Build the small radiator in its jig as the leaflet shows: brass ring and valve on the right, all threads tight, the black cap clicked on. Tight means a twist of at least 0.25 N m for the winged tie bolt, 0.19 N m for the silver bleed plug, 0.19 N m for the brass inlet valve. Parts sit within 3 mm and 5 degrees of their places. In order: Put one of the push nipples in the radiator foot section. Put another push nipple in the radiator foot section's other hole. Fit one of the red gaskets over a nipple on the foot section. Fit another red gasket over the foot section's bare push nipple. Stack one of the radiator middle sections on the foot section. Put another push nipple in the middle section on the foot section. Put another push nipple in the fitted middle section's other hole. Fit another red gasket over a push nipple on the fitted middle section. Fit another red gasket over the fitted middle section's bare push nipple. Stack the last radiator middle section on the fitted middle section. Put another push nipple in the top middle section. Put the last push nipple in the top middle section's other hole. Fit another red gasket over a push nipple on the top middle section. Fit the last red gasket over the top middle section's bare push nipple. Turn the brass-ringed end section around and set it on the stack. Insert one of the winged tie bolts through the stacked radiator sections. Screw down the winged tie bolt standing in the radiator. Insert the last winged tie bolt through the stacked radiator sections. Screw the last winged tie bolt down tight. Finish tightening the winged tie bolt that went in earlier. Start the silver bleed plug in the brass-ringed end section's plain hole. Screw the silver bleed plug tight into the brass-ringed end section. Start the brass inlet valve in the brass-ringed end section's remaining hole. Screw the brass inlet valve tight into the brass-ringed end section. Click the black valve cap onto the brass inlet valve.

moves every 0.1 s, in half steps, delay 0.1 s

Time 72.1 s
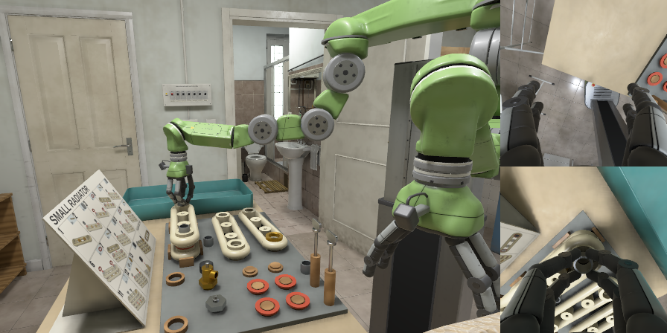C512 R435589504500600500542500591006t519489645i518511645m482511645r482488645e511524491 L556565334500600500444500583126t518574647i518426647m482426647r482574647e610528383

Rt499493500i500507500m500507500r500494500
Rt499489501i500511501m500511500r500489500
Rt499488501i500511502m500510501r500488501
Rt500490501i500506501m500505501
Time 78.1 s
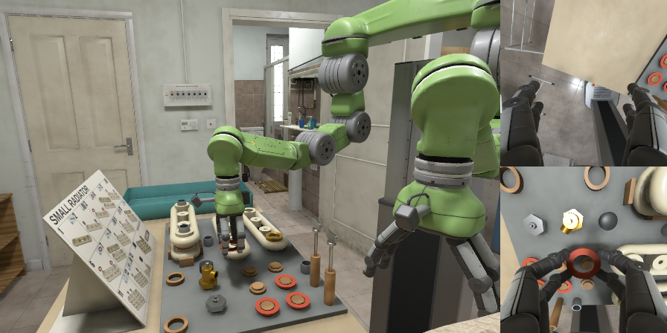C512 R482589421500600499476501597037t519473646i518526646m482526646r482474646e547536464 L556565334500600500444500583126t518574647i518426647m482426647r482574647e610528383

R402460580
R401472581
R402484580
R417504567
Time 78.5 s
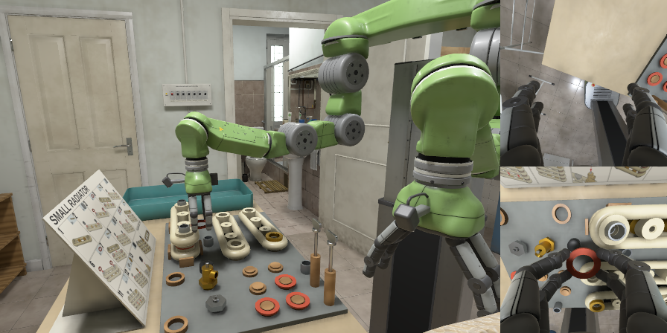C512 R461582437501600500476501597037t519473646i518526646m482526646r482474646e534529465 L556565334500600500444500583126t518574647i518426647m482426647r482574647e610528383

R437520553
R467518529
hold
Rt499505499i500491498m500492499r500509498
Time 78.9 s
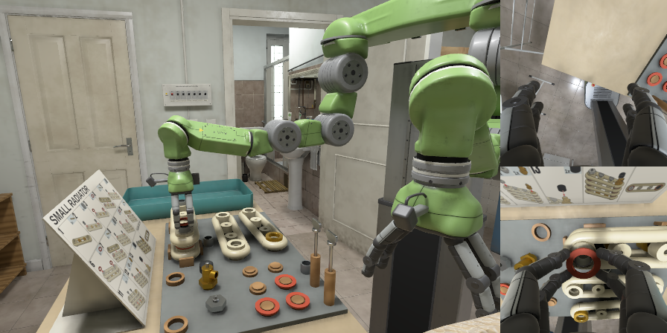C512 R449584447501600500476500597037t519473646i518526646m482526646r482474646e523527467 L556565334500600500444500583126t518574647i518426647m482426647r482574647e610528384

R506498498500500503500t499504499i501493498m501495499r501507498
hold
Rm501494499
Rm501493498
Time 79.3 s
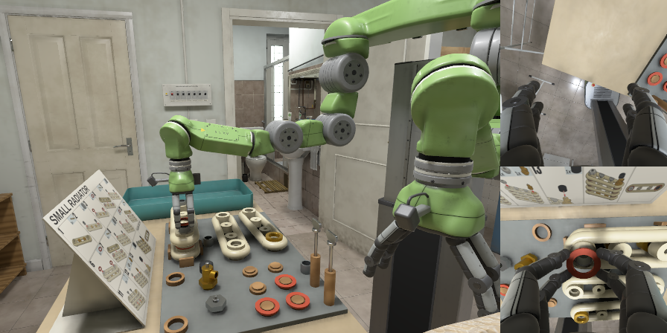C512 R450584446500600500476500597038t518473646i518527646m482527646r482473646e524527467 L556565334500600500444500583126t518574647i518426647m482426647r482574647e610528384

Rt500505499i501492498m501492498r501508498
hold
R503498500t500506499i501490498m501491498r501510498
Ri501491498m501492498r501509498
Rt499505498i501492498r501508498
